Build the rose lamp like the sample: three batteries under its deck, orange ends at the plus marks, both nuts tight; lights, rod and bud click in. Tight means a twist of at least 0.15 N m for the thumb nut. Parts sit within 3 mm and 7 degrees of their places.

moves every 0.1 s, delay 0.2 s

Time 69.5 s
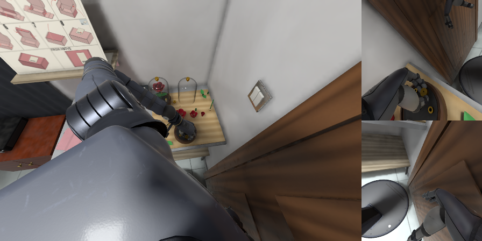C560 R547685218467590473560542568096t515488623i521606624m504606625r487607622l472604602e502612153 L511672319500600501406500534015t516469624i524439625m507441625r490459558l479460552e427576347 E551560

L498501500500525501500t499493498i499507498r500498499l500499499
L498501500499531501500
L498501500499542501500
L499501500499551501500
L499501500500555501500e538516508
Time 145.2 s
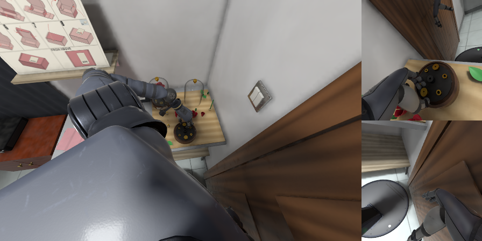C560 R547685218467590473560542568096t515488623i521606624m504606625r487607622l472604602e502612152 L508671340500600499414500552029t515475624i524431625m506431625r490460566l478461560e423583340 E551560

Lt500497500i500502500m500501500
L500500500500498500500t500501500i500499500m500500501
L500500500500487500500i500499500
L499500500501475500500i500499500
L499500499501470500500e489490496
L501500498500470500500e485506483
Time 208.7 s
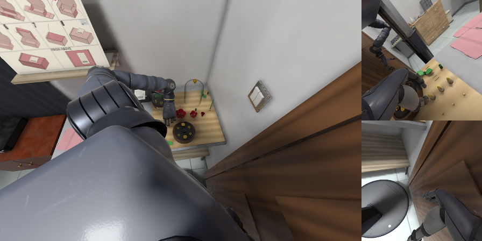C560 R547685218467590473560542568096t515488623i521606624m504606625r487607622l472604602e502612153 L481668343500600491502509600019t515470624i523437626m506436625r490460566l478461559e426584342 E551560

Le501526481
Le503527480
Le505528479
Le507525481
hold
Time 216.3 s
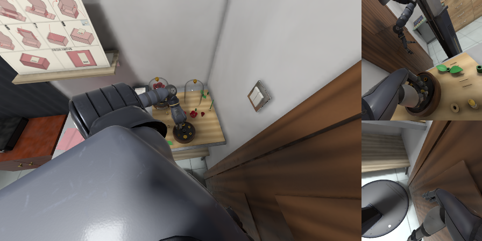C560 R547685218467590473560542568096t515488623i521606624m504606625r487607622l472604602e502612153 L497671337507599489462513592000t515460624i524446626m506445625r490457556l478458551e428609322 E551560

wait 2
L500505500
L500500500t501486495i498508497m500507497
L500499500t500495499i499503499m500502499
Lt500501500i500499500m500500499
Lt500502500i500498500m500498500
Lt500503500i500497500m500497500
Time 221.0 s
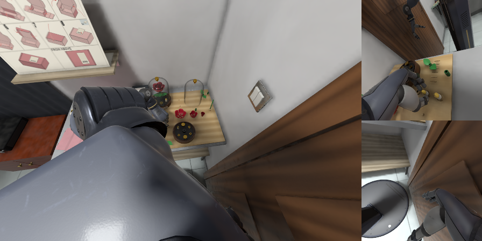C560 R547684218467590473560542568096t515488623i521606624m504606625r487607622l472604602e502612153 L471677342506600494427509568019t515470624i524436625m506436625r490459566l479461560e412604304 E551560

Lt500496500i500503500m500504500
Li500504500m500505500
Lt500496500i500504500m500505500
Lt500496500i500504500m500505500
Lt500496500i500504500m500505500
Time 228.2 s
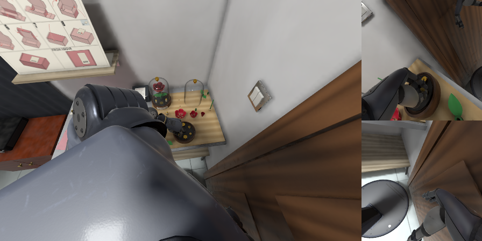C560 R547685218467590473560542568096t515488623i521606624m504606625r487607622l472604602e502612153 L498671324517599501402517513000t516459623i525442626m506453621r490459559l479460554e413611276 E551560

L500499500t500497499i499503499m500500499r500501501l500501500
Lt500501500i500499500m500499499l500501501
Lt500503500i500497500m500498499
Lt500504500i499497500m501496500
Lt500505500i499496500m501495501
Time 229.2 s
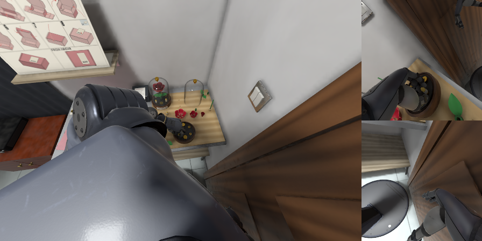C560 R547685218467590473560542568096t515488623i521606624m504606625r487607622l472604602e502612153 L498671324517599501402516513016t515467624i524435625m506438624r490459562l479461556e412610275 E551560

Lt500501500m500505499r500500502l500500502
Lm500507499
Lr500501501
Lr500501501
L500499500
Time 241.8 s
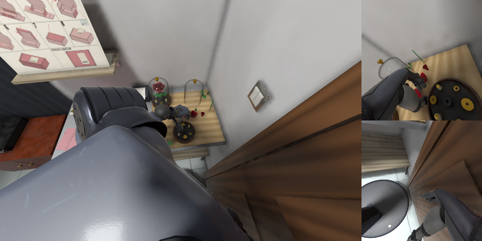C560 R547685218467590473560542568096t515488623i521606624m504606625r487607622l472604602e502612153 L505662346508599508426511433019t515470624i524436625m506436625r490460566l479461559e426620271 E551560

L458508534499473501500e504503502
L465510529500477501500e505503505
L477512520500484501500e507504503
L488512510500490500500e505504502
L496508503500495500500e502502501
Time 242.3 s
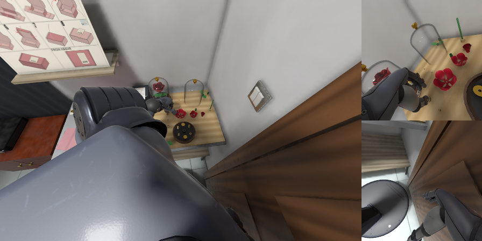C560 R547685218467590473560542568096t515488623i521606624m504606625r487607622l472604602e502612153 L481665365503600508467509406019t515470624i524436625m506436625r490460566l479461559e426620272 E551560

L499503501
hold
hold
hold
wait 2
L500505499
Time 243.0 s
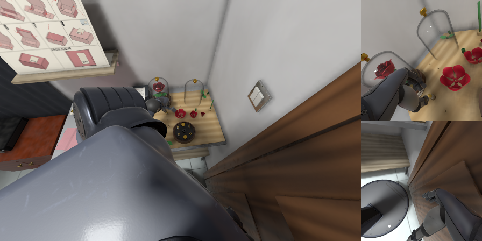C560 R547685218467590473560542568096t515488623i521606624m504606625r487607622l472604602e502612153 L478668367502600508476509403019t515470624i524436625m506436625r490460566l479461559e427621273 E551560

L499511500
L499514500
L500515500
L500513500500499500500e501501500
L500510500e498499503
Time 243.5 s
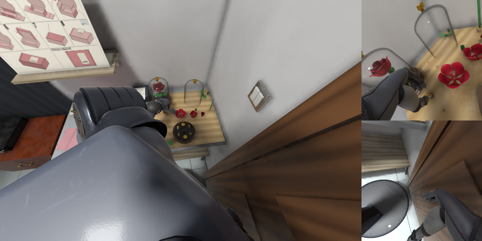C560 R547685218467590473560542568096t515488623i521606624m504606625r487607622l472604602e502612153 L478673367502600508476508403019t515470624i524436625m506436625r490460566l479461559e428621272 E551560

L500507500e498499502
L500504500
L500502500
hold
hold
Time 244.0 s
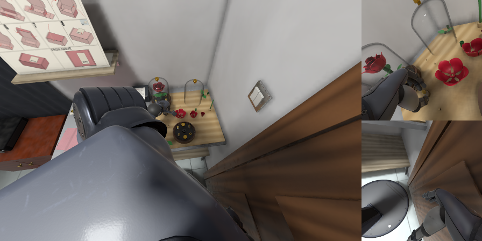C560 R547685218467590473560542568096t515488623i521606624m504606625r487607622l472604602e502612153 L478677367502600508477509403019t515470624i524436625m506436625r490460566l479461559e428622273 E551560

Lt500497500i500503500m500504500
Lt500496500i500504500
Li500504500m500504500
Lt500497500i500504500m500505500
Lt500497500i500504500
Lt500497500i500505500m500505500
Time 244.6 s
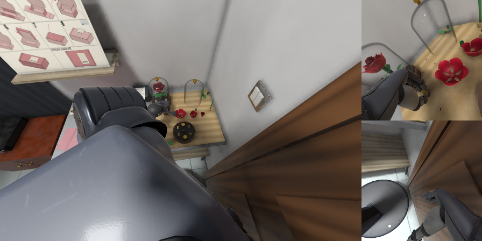C560 R547685218467590473560542568096t515488623i521606624m504606625r487607622l472604602e502612153 L478677367502600508477509403012t515466624i524440625m506440625r490460566l479461559e428622273 E551560

Lt500497500i500505500m500505500
Lt500497500i500505500m500505500
Lt499500500i500501500m501500500
Lt500495499i499501499m500501499r500500499l500500499
Lt501490496i499503498m500503497r500500497l500500497
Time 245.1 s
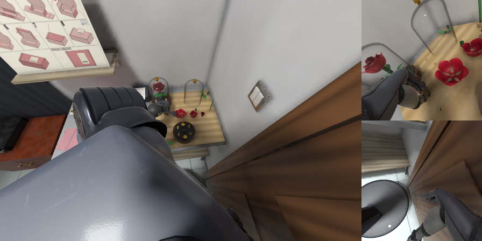C560 R547685218467590473560542568096t515488623i521606624m504606625r487607622l472604602e502612153 L478677367502600508477509403004t515465625i524446626m506446626r490460566l479461559e428622273 E551560

Lt501490497
Lt501491497i499505498m500505498r500500497
Lr500500497l501499498
Ll501499498
Lr500500497l500499498
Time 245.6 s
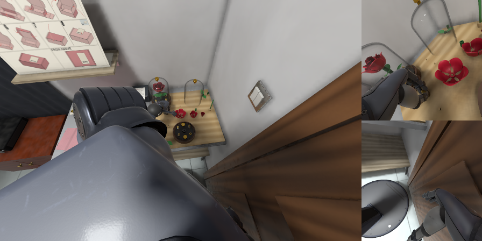C560 R547685218467590473560542568096t515488623i521606624m504606625r487607622l472604602e502612153 L478677367502600508477509403003t515463624i524445625m507445625r490460562l479460557e428622273 E551560

hold
L500498500r500499497l500500498
L500492500500501500500
L502484498500504500500r500499498l500499498
L508475491500511500500
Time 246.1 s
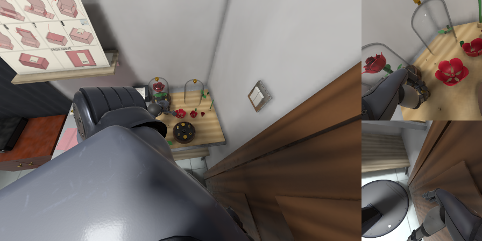C560 R547685218467590473560542568096t515488623i521606624m504606625r487607622l472604602e502612153 L478677367502600508477509403003t516463624i524445625m507446625r490459558l479459553e428622273 E551560

L516469482500518500500
L527472471500524500500i499505499r499499499l500500499
L536479462500528500500
L540486457499529500500
L541492455499528500500
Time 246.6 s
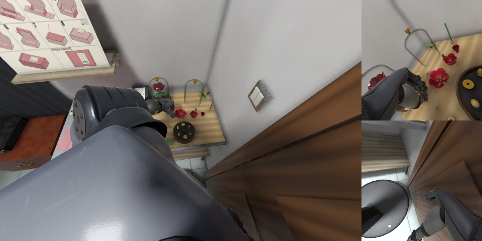C560 R547685218467590473560542568096t515488623i521606624m504606625r487607622l472604602e502612153 L487663358504600508449509415003t516463624i524445625m507446625r490458557l478458552e417614276 E551560

L542498455499528500500
L541502456500529499500
L537506460500526499500
L531510467499522500500
L520513480499516500500
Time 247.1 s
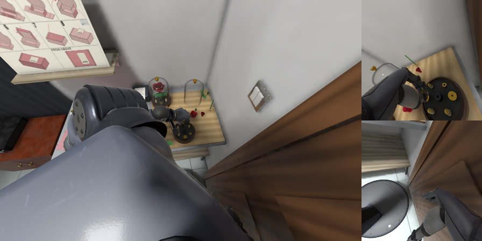C560 R547685218467590473560542568096t515488623i521606624m504606625r487607622l472604602e502612153 L509661333507600505412508453002t516463624i524446626m507446625r490458556l478459551e411608287 E551560

L510514491500509499500
L504510497500504499500
hold
L500500500
hold
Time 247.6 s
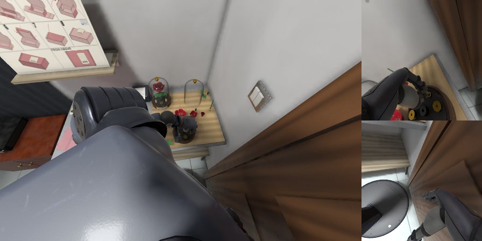C560 R547685218467590473560542568096t515488623i521606624m504606625r487607622l472604602e502612153 L516666325508600503404509472002t516463624i524446626m507446625r490458556l478459551e413609296 E551560

hold
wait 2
L502502501499500506500
L504503501499500511500
L505504501498500511500
L504504501498500509500
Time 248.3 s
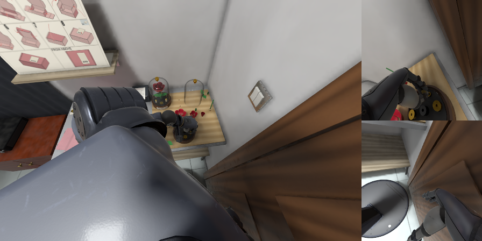C560 R547685218467590473560542568096t515488623i521606624m504606625r487607622l472604602e503612153 L517667326502600502404503472002t516463624i524446626m507446625r490458556l478459551e415610297 E551560

L502503501499500506500
L500502500
L500502500
L501502500
L501502500500500499500
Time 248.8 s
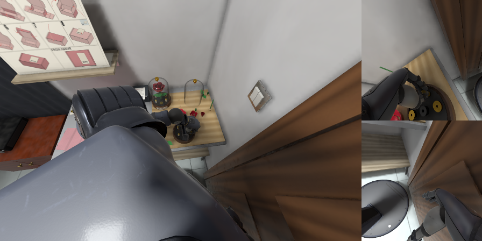C560 R547685218467590473560542568096t515488623i521606624m504606625r487607622l472604602e502612153 L518668326491600500404491472002t516463624i524446626m507446625r490458556l478459551e421615301 E551560

L500502500500500497500
L498501500502500494500
L496502499503500491500
L495502498503500490500
L495503499502500491500
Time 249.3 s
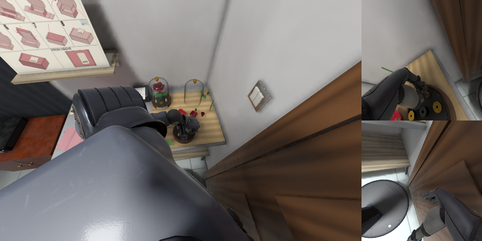C560 R547685218467590473560542568096t515488623i521606624m504606625r487607622l472604602e502612153 L518668326497600502404498472002t516463624i524446626m507446625r490458556l478459551e420614299 E551560

L497503499501500494500
hold
hold
L500504500t501490497i499506498m499506497r500499500
L500505500t501484494i498509496m499509495
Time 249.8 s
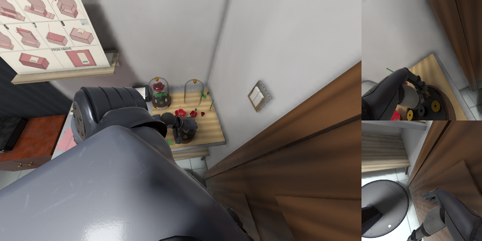C560 R547685218467590473560542568096t515488623i521606624m504606625r487607622l472604602e502612153 L517669326508600505405509472002t516463624i524446626m507446625r490458556l478459551e414610295 E551560

L499506500t502482493m499510495
L499508500500500500500
L499509500500500499500
L498510500500500498500i497510496
L498511500
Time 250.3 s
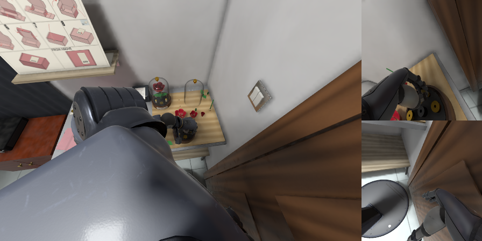C560 R547685218467590473560542568096t515488623i521606624m504606625r487607622l472604602e502612153 L517669326509599505405510472000t516461623i524446625m506446625r490457556l478459551e414610295 E551560

L498512500500500500500
L498512500500500500500
L499511500
hold
hold
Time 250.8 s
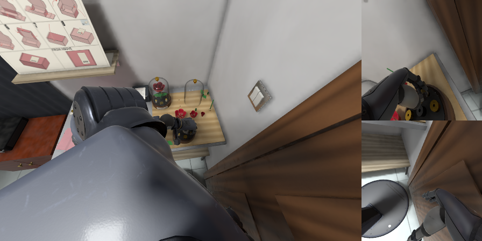C560 R547685218467590473560542568096t515488623i521606624m504606625r487607622l472604602e503612153 L517670326512599506405513472000t516461623i524446625m506447625r490457556l478459551e414610295 E551560

hold
L499505500
L500500500t501486495i498507497m500506497
L500499500t500496499i499503499m500502499
Lt500501500i500499500m500499500
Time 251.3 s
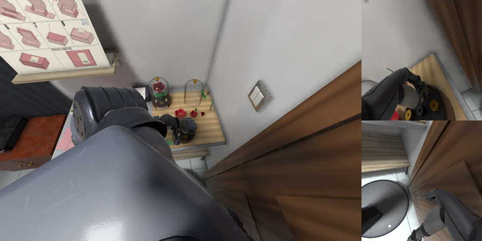C560 R547685218467590473560542568096t515488623i521606624m504606625r487607622l472604602e502612153 L517670326511599506405513472000t516461623i524446625m506447625r490457556l478459551e413609295 E551560

Lt500502500i500498500m500498500
Lt500503500i500497500m500497500
Lt500504500i500496500m500496500
Lt499507501i500492500m500491500r500501502l500501501
Lt499505501i500494500m500492500r500502507l501502505
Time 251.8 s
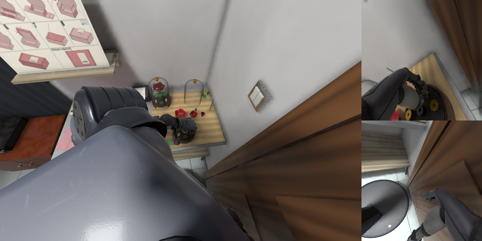C560 R547684218467590473560542568096t515488623i521606624m504606625r487607622l472604602e502612153 L516670325511599506405512472007t516464623i524442626m506444625r490457556l478459551e413609294 E551560

Lm500495500r500502506l500501504
Lr500501503l500501503
Lr500500502l500500502
Lr500500502
Ll501500502
Lr500500502
Lr500500502l500500502
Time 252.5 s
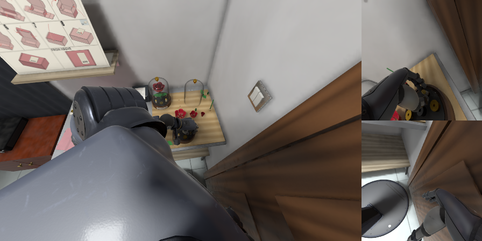C560 R547685218467590473560542568096t515488623i521606624m504606625r487607622l472604602e502612153 L516670325511599506405512472020t515470624i524436626m506436625r490459564l478460557e413609294 E551560

L501499500l500500502
L501493500
L501486502500499500500
L505479508500496500500
L513475516499492501500
L522474528499489502500
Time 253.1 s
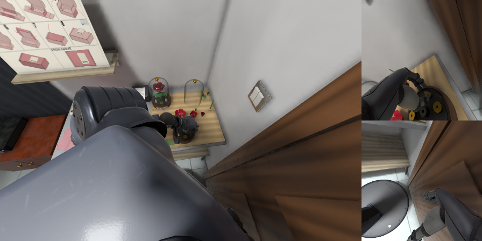C560 R547685218467590473560542568096t515488623i521606624m504606625r487607622l472604602e502612153 L517666326511599506405512471020t515470624i524436626m506436625r490459566l478461560e413609294 E551560

L529476537499486503500
L532479542498485503500
L533481543498485502500
L533483543498485502500
L533484543498485502500
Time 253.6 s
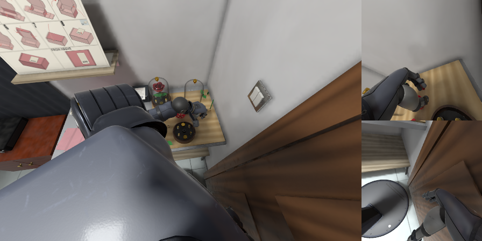C560 R547685218467590473560542568096t515488623i521606624m504606625r487607622l472604602e502612153 L530653344506600505414507449020t515470625i524436626m506436625r490459566l478461560e430620301 E551560

L533486543498486502500
L533488542498486502500
L530492538498487502500
L524497532499489501500
L515504521500492500500
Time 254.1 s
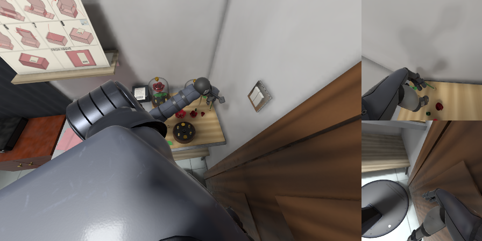C560 R547685218467590473560542568096t515488623i521606624m504606625r487607622l472604602e502612153 L548646367501600501431501427020t515470624i524436626m506436625r490459566l478461560e460625315 E551560

L507508510500496500500
L503506503500498500500
hold
hold
hold
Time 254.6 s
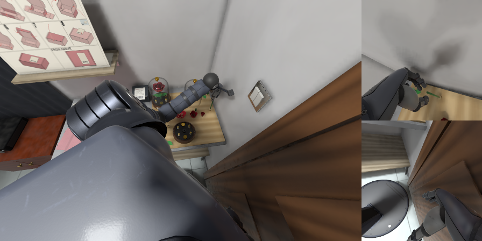C560 R547685218467590473560542568096t515488623i521606624m504606625r487607622l472604602e502612153 L555648375500600499439499421020t515470624i524436626m506436625r490459566l478461560e473624319 E551560

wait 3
L499507501
L499515501
L500522500
L500524499
L500526499
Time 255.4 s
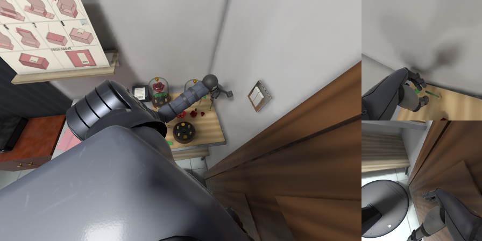C560 R547685218467590473560542568096t515488623i521606624m504606625r487607622l472604602e502612153 L554651375500600500439499421020t515470624i524436626m506436625r490459566l478461560e472624318 E551560

L500526500501500499500
L500524500
L500521500
L500518500
L500514500
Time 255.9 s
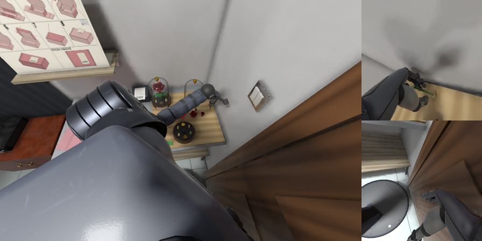C560 R547685218467590473560542568096t515488623i521606624m504606625r487607622l472604602e502612153 L554664375500600500439500421020t515470624i524436626m506436625r490459566l478461560e470626315 E551560

L500509500
L500505500
hold
hold
L500500500t500495500i500505500m500504500
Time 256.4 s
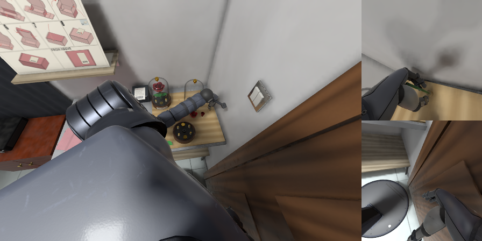C560 R547685218467590473560542568096t515488623i521606624m504606625r487607622l472604602e502612153 L554671375500600500439500421020t515470624i524436626m506436625r490459566l478461560e471627313 E551560

Li500506500
Lt500495500i500506500m500505500
Lt500495500i500506500m500505500
Lt500495500i500506500m500505500
Lt500495500i500506500m500505500
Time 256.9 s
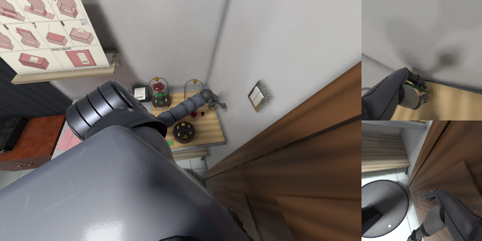C560 R547685218467590473560542568096t515488623i521606624m504606625r487607622l472604602e502612153 L554671375500600500439501421009t515465625i524442626m506440625r490459566l478461560e471627313 E551560

Lt500495500i500505500m500505500
Lt500495500m500505500
Lt500496499i499503499m500501499
Lt500494497i499504498m500501498r500500497l501500498
Lt500494497
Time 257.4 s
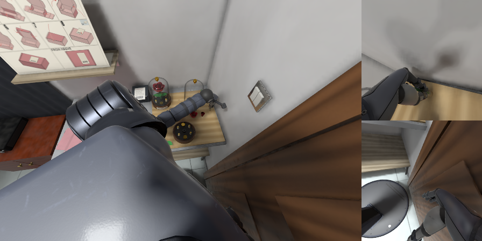C560 R547685218467590473560542568096t515488623i521606624m504606625r487607622l472604602e502612153 L554671375501600500439501421000t515459625i524448626m506447626r490459566l478461560e471627313 E551560

Lt500493498i499504499m500504499r500500497l501500497
Lr500500497
Li499503499l500500498
Lt500494498r500500497l500500498
L500499500l500500498
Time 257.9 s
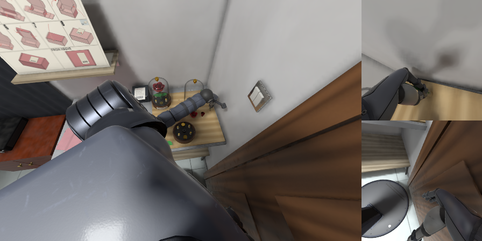C560 R547685218467590473560542568096t515488623i521606624m504606625r487607622l472604602e502612153 L554671375500600500439501421000t515457624i524451625m506447625r490460562l479461556e471627313 E551560

L500492500r500499498l500499498
L499484498500501500500r500499498
L492477492500507500500i499503499l500499498
L481473483500514501500
L470474473500520501500t501494498r500499499
